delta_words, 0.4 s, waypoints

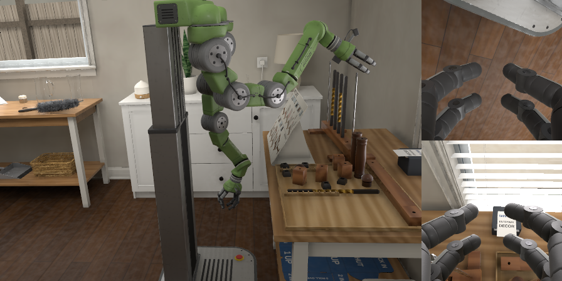R 607 222 1496, 82 57 -5, -6 -1 -100, 25, tips 18 -21 146, 18 21 147, -18 20 146, -18 -20 146. L 29 943 1763, -36 93 2, -91 -34 -24, 20, tips 18 18 146, 18 -18 146, -18 -18 146, -18 18 146. Base. Camera 1402, -2 31 95, 100 5 0

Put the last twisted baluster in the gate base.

R right 25 down 101 near 108 tipaway 2 cw 3 tipleft 19 open 1t500499500i500500500m500500500r500500500 L right 0 tipaway 0t500500500i500500500m500500500r500500500
